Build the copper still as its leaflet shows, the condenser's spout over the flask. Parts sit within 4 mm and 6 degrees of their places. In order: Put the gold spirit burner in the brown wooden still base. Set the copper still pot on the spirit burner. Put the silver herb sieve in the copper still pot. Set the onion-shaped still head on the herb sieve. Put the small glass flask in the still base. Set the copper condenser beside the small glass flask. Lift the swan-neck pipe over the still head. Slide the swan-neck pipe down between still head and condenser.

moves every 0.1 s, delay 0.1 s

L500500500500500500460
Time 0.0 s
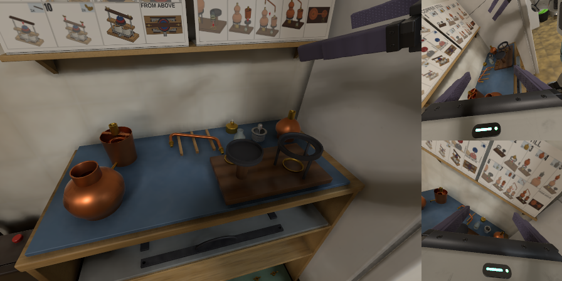C536 R551511342457532584580470553128e626548281 L439527293571536561548540421128e374566214 E479536

R502506498499498501500 L497505502498498500460
R505515495497495502500 L492512504496495501460
R506528491494492502500 L487521506494491501500
R506538486491490502500 L483528508491488501460
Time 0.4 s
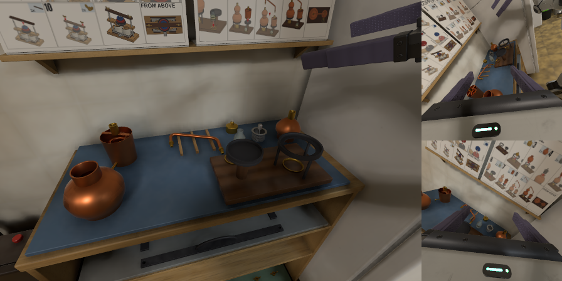C536 R552516341451534581577474558128e623556284 L437531294567539563552537423098e374566213 E479536

R503544481489489501500e483545497 L480532509490486501460
R500547478488489499500e495534482 L478533510489485502475
R496547475488489497500e505523471 L478533509489485502500
R492546473487490496500e508515471 L478533509489485502500
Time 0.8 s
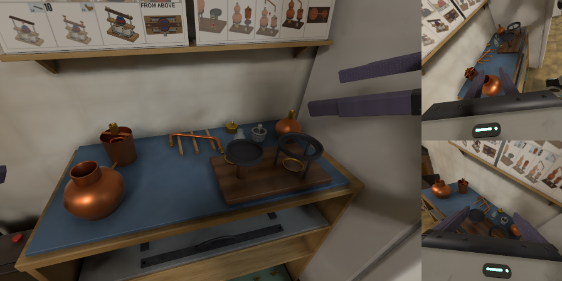C536 R553535332439545565567485573128e616575283 L428545298552551569567526430044e373565204 E479536

R492543473486491494500e509507475 L478534509489485502500
R494540475487491492500e509502479 L478534509489485502500
R498535477488491492500e510497482 L478533508489485502500
R502530480489491492500e512492483 L478533508489484502500
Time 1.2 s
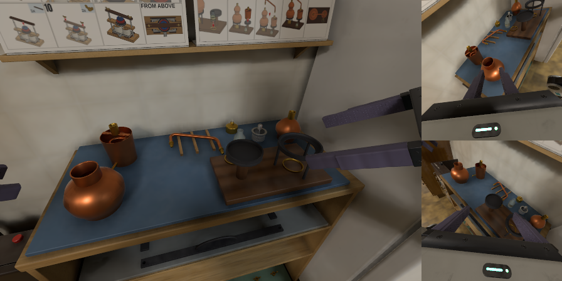C536 R550554321436561546555494584128e619580271 L418560302535563569581517443044e372563200 E479536

R504522484491492492500e511489488 L478533507489485502500
R505514489493495494500e509489493 L480531507490486502500
R503508494496497496500e506493497 L483526506492488501500
Re502496499 L487520504494491501500
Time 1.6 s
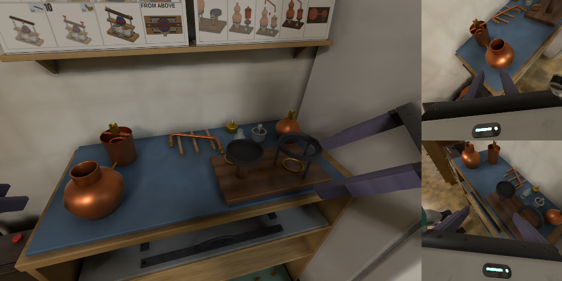C536 R552562315439572532546500589128e624577266 L409574305519575564591511460044e372563203 E479536

L492511502496494501500
L497504501
L500501500
hold
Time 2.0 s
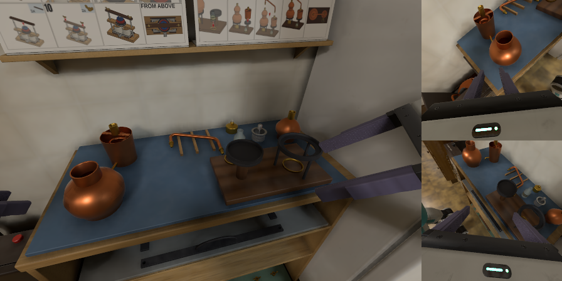C536 R552563314439573531545499589128e624576265 L406578306514578561594510466044e373565205 E479536

hold
R500498500 L500498500
R500492500e500492500 L500492500e500493501
R500484500e500484500 L500484500e500485500
R501478500e500478501 L500478500e500480501
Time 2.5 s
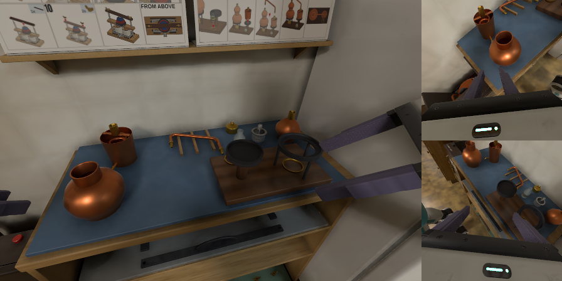C536 R552562314439573531545499589128e624575266 L406578306514578561593510466044e373565205 E479536

R500474500e502475503 L500474500e500478503
R500476500e501476502 L500476500e500479502
R500479500e500479500 L500479500e500479501
R500481500e500481499 L500481500e500479499
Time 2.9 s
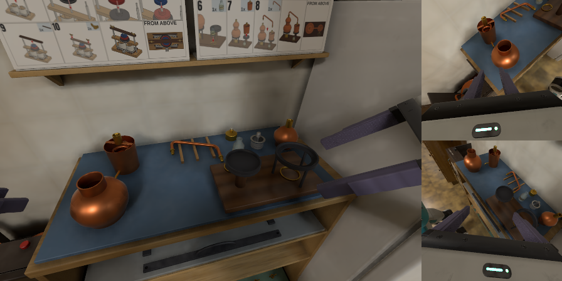C536 R552561314439573531545499589128e625574267 L406576306514578561593510466044e373564206 E479536

R500480500e500480500 L500480500e500480500
R500480500e500481500 L500480500e500481500
R500481500e500481500 L500481500e500480500
R500482500e500482499 L500482500e500481499
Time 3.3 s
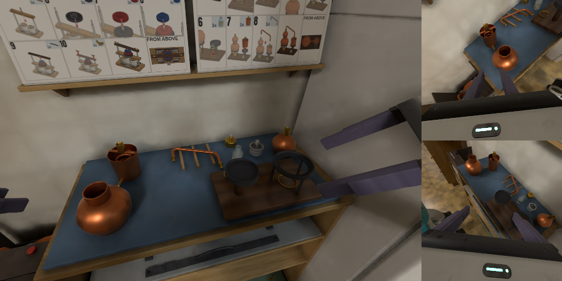C536 R552561314439573531545499589128e625574267 L406576306514578561593510466044e373564206 E479536

R500486500e498485497 L500486500e501482498
R500493500e497492497 L500492500e501488497
L500498500
R500500500
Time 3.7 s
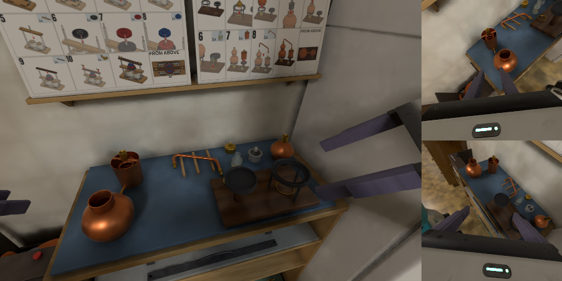C536 R552563314439573531545499589128e624576266 L406578306514578561593510466044e373565205 E479536

hold
hold
hold
B500500496
